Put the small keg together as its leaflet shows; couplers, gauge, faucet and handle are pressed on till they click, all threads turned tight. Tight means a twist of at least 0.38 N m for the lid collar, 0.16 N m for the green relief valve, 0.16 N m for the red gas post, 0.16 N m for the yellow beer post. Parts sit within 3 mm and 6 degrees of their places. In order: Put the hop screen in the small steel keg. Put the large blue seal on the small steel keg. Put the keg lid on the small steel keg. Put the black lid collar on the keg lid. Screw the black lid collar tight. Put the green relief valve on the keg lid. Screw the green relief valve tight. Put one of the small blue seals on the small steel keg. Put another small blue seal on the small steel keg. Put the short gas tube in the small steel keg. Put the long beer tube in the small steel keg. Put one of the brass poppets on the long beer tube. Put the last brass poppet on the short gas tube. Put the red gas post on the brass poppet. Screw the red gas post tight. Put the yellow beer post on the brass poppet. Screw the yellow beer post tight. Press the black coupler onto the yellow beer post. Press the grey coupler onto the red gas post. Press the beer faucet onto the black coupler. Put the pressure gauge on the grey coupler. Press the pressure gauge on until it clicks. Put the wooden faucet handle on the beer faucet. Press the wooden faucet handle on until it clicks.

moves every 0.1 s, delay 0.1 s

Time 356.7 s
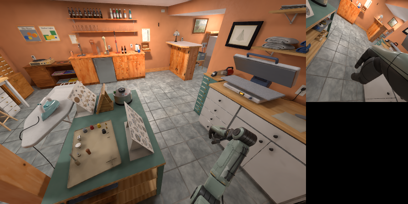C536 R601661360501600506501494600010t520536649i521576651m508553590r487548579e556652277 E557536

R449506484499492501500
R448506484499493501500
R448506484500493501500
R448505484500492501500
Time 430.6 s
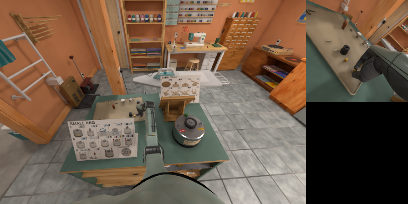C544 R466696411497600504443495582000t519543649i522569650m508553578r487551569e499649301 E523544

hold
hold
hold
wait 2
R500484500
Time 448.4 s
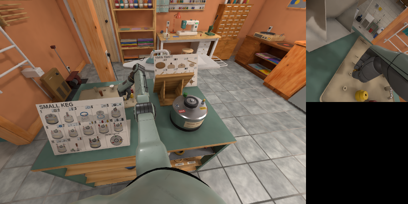C545 R445643406495600499403495476000t519543649i521569651m508554578r487550570e490604336 E521545

R504452505500513500500
R506452507499513500500
R508453509499513500500
R510453511500513500500
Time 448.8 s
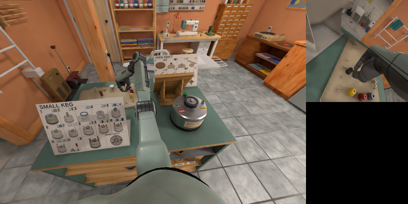C545 R447621408495600500400495495000t519543649i521569651m508554578r487551569e491600337 E521545

R512454513500513500500
R512455514500513500500
R513455515500513500500
R514456515501512500500
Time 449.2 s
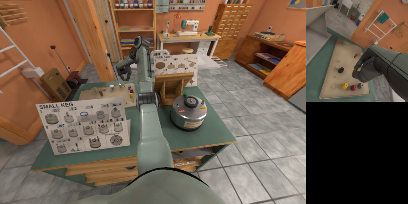C545 R452601413495600500401495515000t519543649i521569651m508554578r487551569e494589341 E521545

R514457515501512500500
R511461514500511500500
R509467512500510500500
R507475509501508500500
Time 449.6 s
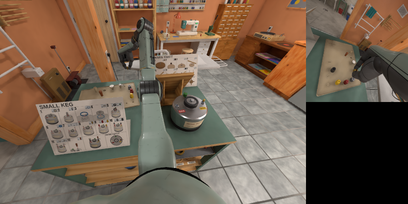C545 R458582420495600501406495533000t519543649i521569651m508554578r487551569e497574343 E521545

R506482506501505500500
R504489504500503500500
R501495502
R499499501501500500500
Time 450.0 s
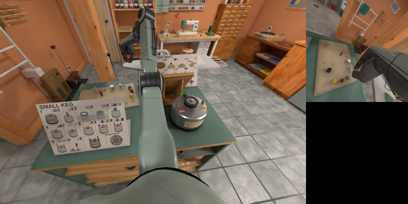C545 R461573423495600501409495541000t519543649i521569651m508554578r487551569e498566344 E521545

R499500500
hold
hold
B498500497
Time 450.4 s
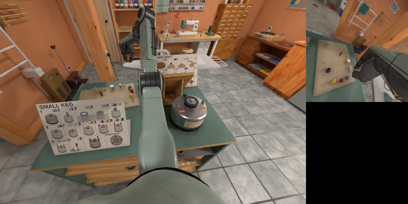C545 R460573423495600502409495541000t519543649i521569651m508554578r487551569e498566344 E521545

B493500489
B485500478
R502498498 B477501467
B470501457
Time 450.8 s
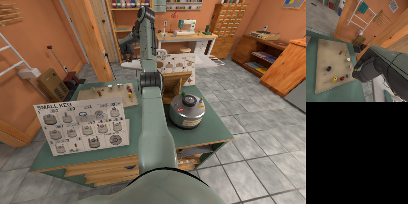C545 R460573423496600502409495541000t519543649i521569651m508554578r487551569e498566343 E521545

B465502450
R500500500 B461502444
R501500500500501500500 B458502441
B457503440
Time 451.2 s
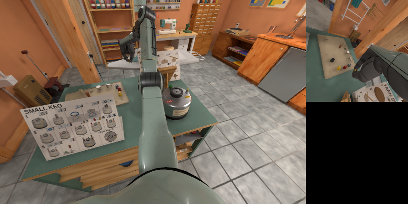C545 R461573423496600502409495541000t519543649i521569651m508554578r487551569e498566344 E521545

B458503439
B460502444
R499501501 B463502450
B467502455
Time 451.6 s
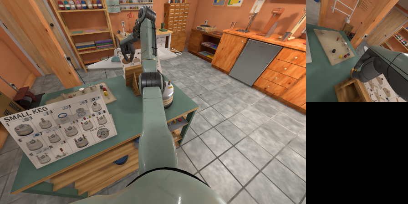C545 R461572423495600502409495542000t519543649i521569651m508554578r487551569e498566344 E521545

B473501463
R500500500 B481501474
R498501501 B489501484
R498502502
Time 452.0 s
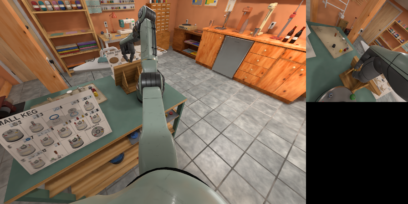C545 R461572424495600503409495542000t519543649i521569651m508554578r487551569e498566344 E521545

hold
hold
hold
R501501499500501500500
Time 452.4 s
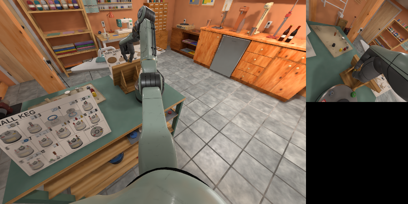C545 R460573423496600502409495542000t519543649i521569651m508554578r487551569e498566343 E521545

R505512497500505500500
R511525494500509500500
R515534493500512500500
R516538491500514500500
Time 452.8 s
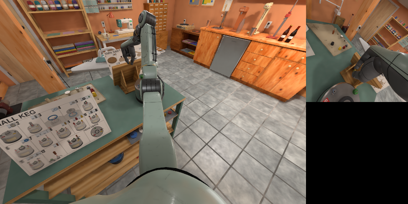C545 R463578422496600503413495549000t519543649i521569651m508554578r487551569e499577343 E521545

R517541490499515500500
R517543490499516500500
R515539492500514500500
R511532494500511499500
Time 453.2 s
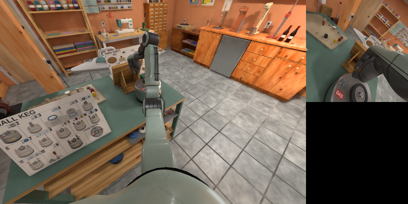C545 R470596418496600504427494568000t519543649i521569651m508554578r487551569e501601338 E521545

R506524496499507499500
R502519498499503500500
R500511500
hold
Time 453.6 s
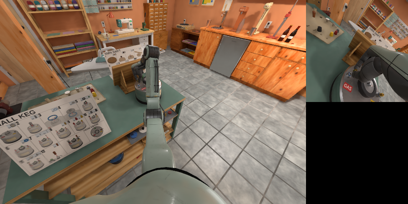C545 R474608416497600504435495576000t519543649i521569651m508554578r487551569e502613333 E521545

R500500500
hold
hold
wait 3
R500502500
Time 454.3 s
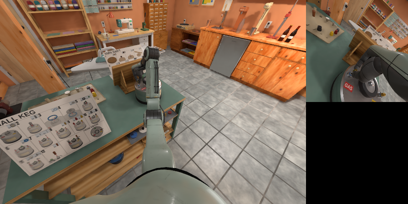C545 R474609416497600504435495576000t519543649i521569651m508554578r487551569e502613333 E521545

R500505500
R500506500
R500506500
R500506500
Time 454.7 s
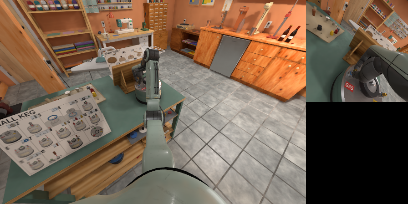C545 R473611416497600504435495576000t519543649i521569651m508554578r487551569e502614332 E521545

R500506500
R501506500
R501505500t502507498
R500503500
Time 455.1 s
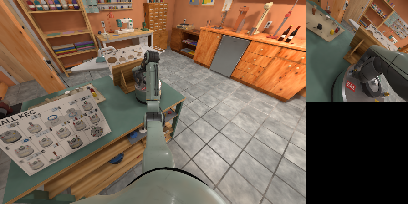C545 R474614416497600504435495576000t519543649i521569651m508554578r487551569e502616331 E521545

hold
hold
hold
hold
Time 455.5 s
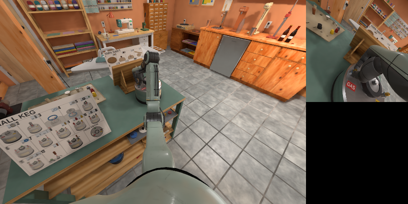C545 R474614416497600504435495576000t520542649i522569650m508554578r487551569e502616331 E521545

hold
Rt501504499i501495498
Rt500501500i500499500
Rt500499500i500501500
hold
Rt500499500i500501500
Rt500499500i500501500
Rt500496500i499504500
Rt500496500i499505500m500498504r500499504
Rm500498505r500499506
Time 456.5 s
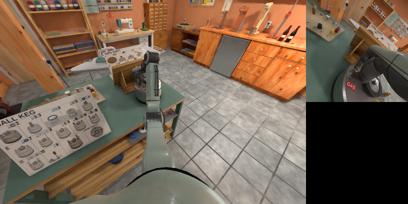C545 R474615416497600504435495576004t520540649i521572651m508554578r487551569e502617331 E521545

Rt499500500i500501500m500500503r500498508
R500498500t500501500m500500503r500499506
R500492500r500499504
R500486500m499500503
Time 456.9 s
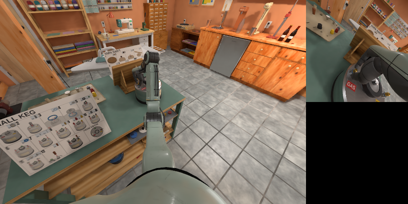C545 R474614416497600504435495576007t519537649i521575651m509552583r487549577e502616331 E521545

R500482500m499500503r500500501
R500483499
R500490499m500500503
Rm500500503
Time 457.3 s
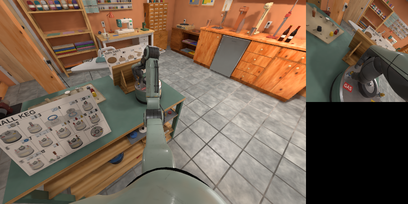C545 R474607416497600504435495576007t520538649i521575651m508552587r487548579e502612333 E521545

hold
hold
Rt500499500i500501500
Rt499491502i500512502m500501510
Rt499474503i502528503m499512535
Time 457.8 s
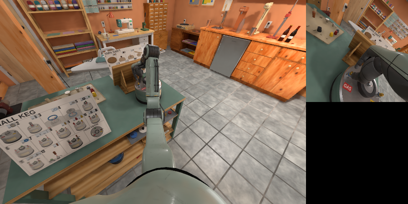C545 R474607416497600504435495576007t520538649i521575651m508552589r487548579e501612333 E521545

Rt500459500i506540500m497545554
Rt501460496i505535496m499569545
Ri508522496m502553521
Rm502530503
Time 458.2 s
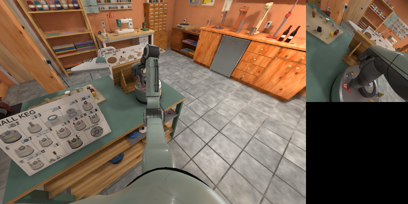C545 R474607416497600504435495576088t519498650i526616652m506594646r487548579e501612333 E521545

Rm502511500
hold
R500499500500501500500t500506501i500496501m500498500
R490492502500503500500t500510501i500492501m500493500
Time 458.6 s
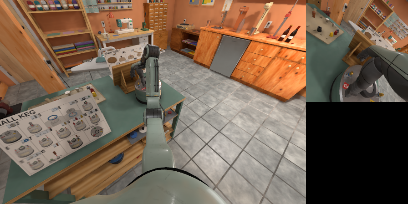C545 R474607416497600504435495576115t520487647i531625649m508625650r487548579e502612333 E521545

R477482505500506499500t500512501i500490501m500490500
R467473507499508499500t500511500i500490500m500490500
R461468508499510499500t500510500i500490500m500489500
R459466508500511499500t500510500i500490500m500489500
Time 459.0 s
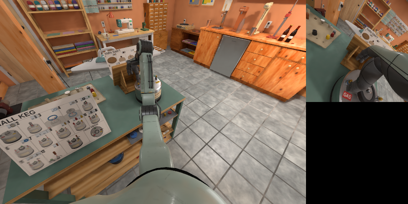C545 R465600418498600503442496581094t520501649i531614650m508614650r487548579e495605336 E521545

R459466508500511499500t500511500i500490500m500489500
R459466508500510500500t500511500i500490500m500490500
R459466508500510500500t500511500i500490500m500490500
R459466509500511499500t500510500i500489500m500489500
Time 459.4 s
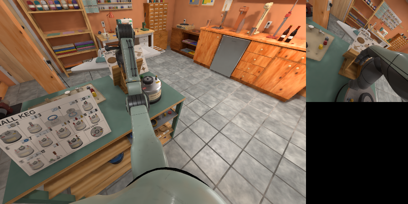C545 R446585422499600502456498590067t520514648i531600650m508600650r487548579e480589338 E521545

R459466508500511499500t500509500i500489500m500489500
R463469507500510500500t500499500i500499500m500499500
R470475506500508500500t500504499i500497499m500498499r500500498
R479481505501506500500t500499500i500496500m500497500r500500501
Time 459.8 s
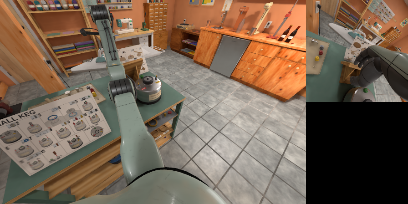C545 R429570425500600500471500596046t520524649i531589650m508589650r487548579e467567337 E521545

R485486504501504500500t500503500r500500501
R491493502t500500501i499500500m500500501
Rt500506499i500499499m500499499r500500498
Rt500501500i500499500m500499500r499500500
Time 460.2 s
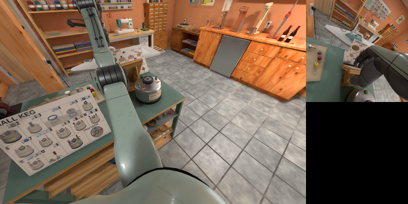C545 R421564427501600500477500597042t520525648i531585650m508587650r487548580e463554334 E521545

Rt500501500i500499500r500500501
Rt500503500i500498500m500498500r500500499
R500499500t500499500i500501500m501500500r501500500
Rt500499500i500501500m501500500 B500500500
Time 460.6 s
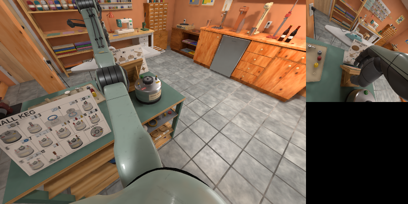C545 R421564427500600500477500597038t520527648i531584650m508585650r487548579e462555334 E521545

Rm500501500r500500501 B498500498
Rm499500500 B495500494
B491500492
B488500490
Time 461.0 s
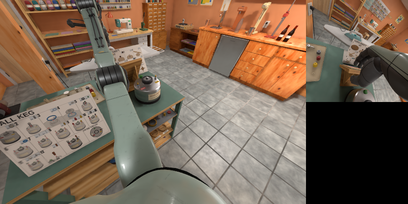C545 R421564427501600500477500597040t520527648i531585650m508586650r487548580e463554334 E521545

B485500488
B482500485
B478500483
B475500480
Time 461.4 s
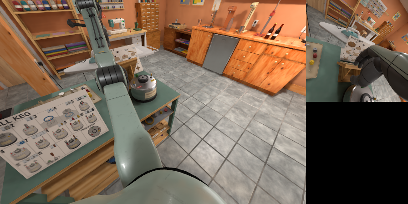C545 R421564427500600500477500597040t520527648i531585650m508586650r487548580e463554334 E521545

R501499499 B473500478
B470500475
B467500471
R500500500500501500500 B465500467
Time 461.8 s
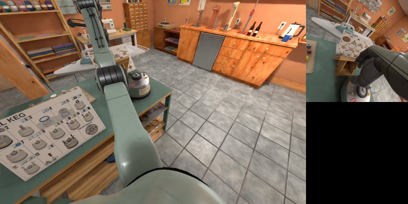C545 R421564427500600500477500597040t520527648i531585650m508585650r487548580e463555334 E521545

B462500464
R501499499 B459500460
B457501455
B454501451
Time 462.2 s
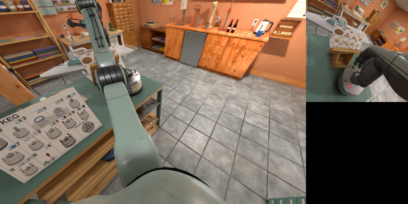C545 R422564427500600500478500598040t520527648i531585650m508585650r487548580e463555334 E521545

B452501449
B450502446
R500499500 B448502443
B446502442
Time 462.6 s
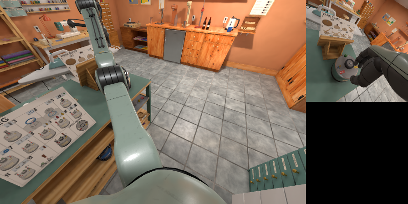C545 R422564427500600500478500598040t520527648i531585650m508585650r487548580e463555334 E521545

B444503440
B443503437
B441503437
B440503435
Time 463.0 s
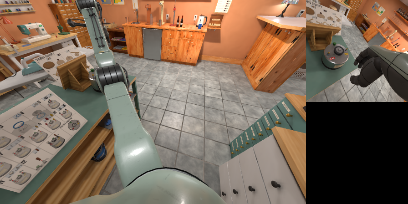C545 R422564427500600500478500598040t520527648i531585650m508585650r487548580e463554334 E521545

B439504433
R500500500 B437504432
B436504433
B436504433
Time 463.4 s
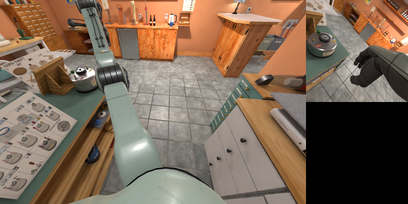C545 R422564427500600500478500598040t520527648i531585650m508585650r487548580e463554334 E521545

B435504431
B435505431
B435505430
B434505432
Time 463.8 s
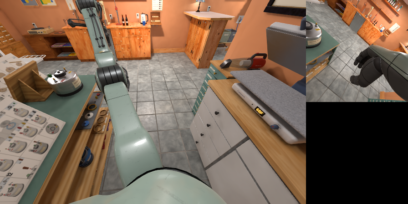C545 R422564427500600500478500598040t520527648i531585650m508585650r487548580e463554334 E521545

B434505432
B435505432
B435505433
B436505433
